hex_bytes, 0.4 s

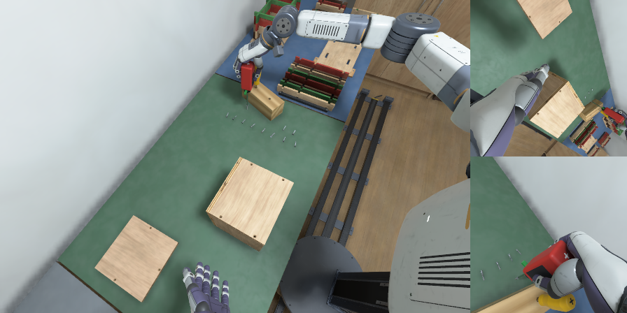R 30 587 652, -1 100 0, -100 -1 9, 34, tips 24 24 124, 21 75 125, 4 71 125, -12 67 121, -28 69 109. L -46 484 32, 31 15 94, 42 -91 1, 29, tips 55 -104 75, 26 -141 100, 5 -153 102, -18 -145 98, -40 -123 85. Base. Camera 773, -3 88 47, 100 3 0

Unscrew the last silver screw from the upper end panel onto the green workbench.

8C985881F800800800CAF800800800800800800800800800800800800800800800800800800800800800B398008008007FE7E57E5800800800800800800800800800800800800
